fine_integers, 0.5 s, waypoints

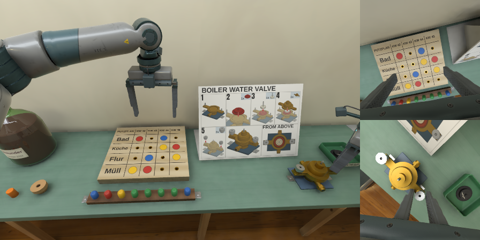R 523 -535 74, 0 0 -100, 67 -74 0, 33. L 625 114 208, 0 0 -100, 0 -100 0, 128. Base. Camera 141 2 564, 78 4 -62, 4 -100 0
52266,-53515,7380,29295,11232,-20,3275,62461,11400,20839,-31397,-14,34,12800,0,0,0

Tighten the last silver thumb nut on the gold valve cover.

52267,-53495,7399,17225,26248,31,3275,62484,11383,20859,-31407,-15,18,12800,12,2,4
